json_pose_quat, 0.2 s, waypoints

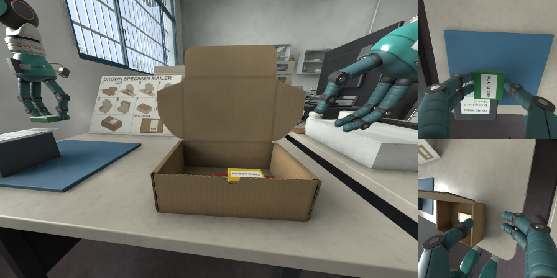R 486 -203 144, 18 50 -84, 16 -86 -48, 48, tips 0 -33 146, 12 33 147, -12 32 147. L 530 506 127, 1 0 -100, -2 -100 0, 50, tips 0 36 145, 12 -31 146, -12 -30 146. Base. Head 7 18. Camera 186 11 184, 94 11 -31, 12 -99 0
{"right": {"position": [0.486, -0.203, 0.144], "rotation": [0.256, -0.959, -0.053, -0.110], "gripper": 0.048, "thumb": [0.000, -0.033, 0.146], "index": [0.012, 0.033, 0.147], "middle": [-0.012, 0.032, 0.147]}, "left": {"position": [0.530, 0.506, 0.127], "rotation": [0.001, 1.000, -0.011, 0.004], "gripper": 0.050, "thumb": [0.000, 0.036, 0.145], "index": [0.012, -0.031, 0.146], "middle": [-0.012, -0.030, 0.146]}, "base": [0.000, 0.000, 0.000], "head": [0.119, 0.320]}

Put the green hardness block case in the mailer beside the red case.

{"right": {"position": [0.486, -0.203, 0.145], "index": [0.012, 0.032, 0.147], "middle": [-0.012, 0.033, 0.146]}, "left": {"position": [0.509, 0.455, 0.128], "rotation": [0.005, 0.998, 0.063, 0.000], "gripper": 0.035, "thumb": [0.000, 0.021, 0.142], "index": [0.012, -0.019, 0.144], "middle": [-0.012, -0.017, 0.144]}, "head": [0.118, 0.318]}
